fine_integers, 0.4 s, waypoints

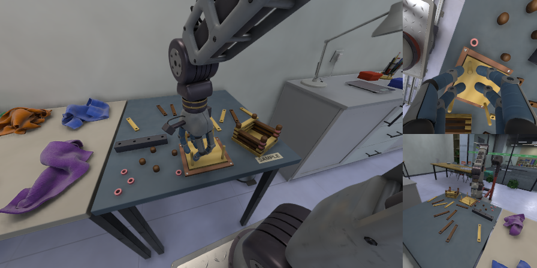R 612 74 71, 0 0 -100, 92 38 0, 21, tips 19 -18 147, 18 20 146, -18 17 146, -18 -17 147. Base. Head -20 39. Camera 330 161 375, 73 -27 -63, -34 -94 0
61227,7423,7090,-17448,-26118,-11,2131,1863,-1770,14675,1842,1961,14607,-1842,1651,14646,-1842,-1655,14653,0,0,0,-3500,6789

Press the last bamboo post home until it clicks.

61235,7425,9195,-17449,-26118,-13,946,1864,-1004,14680,1842,1451,14636,-1842,969,14654,-1842,-974,14661,0,1,0,-3493,6793
